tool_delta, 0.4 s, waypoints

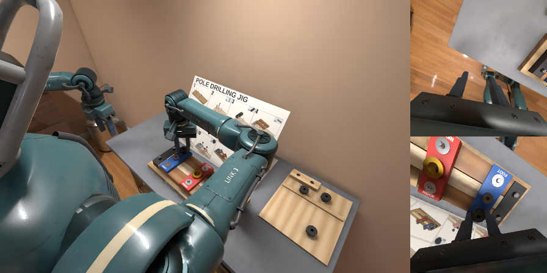R -96 528 534, 0 100 0, -100 0 2, 27. L -390 475 587, -1 100 0, 88 0 -47, 47. Base. Camera 618, -2 66 75, 100 2 0

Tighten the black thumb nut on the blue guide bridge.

R500501500499500508473 L500500500 B500500500
